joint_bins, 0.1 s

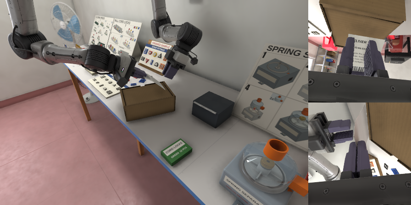R joints -22 14 -27 116 49 -49 31, 257 -9 178, 29 81 -51, -17 -48 -86, 0. L joints -9 12 -18 112 39 -98 95, 283 106 151, -19 -47 -86, 93 -37 -1, 20. Torso joints 588. Base. Camera 749 -318 446, -66 48 -58, 62 79 -5

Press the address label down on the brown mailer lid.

127 129 128 129 129 129 127 1 129 128 128 127 128 128 128 54 128 128 128 128
